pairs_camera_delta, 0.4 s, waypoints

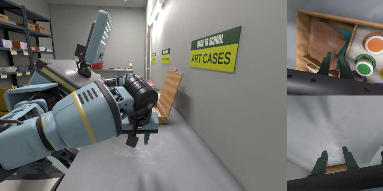R -17 154 507, -4 75 67, -100 1 -6, 39. L -44 87 1063, 2 96 -26, -7 27 96, 22. Base. Camera 398, 2 -97 -23

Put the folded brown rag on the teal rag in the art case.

R: position x=+0 y=+0 z=+0 | L: position x=+0 y=-25 z=-1 rotation rx=+4.7 ry=+0.0 rz=+0.3 | base forward=+0 left=+0 turn_left=+0.0
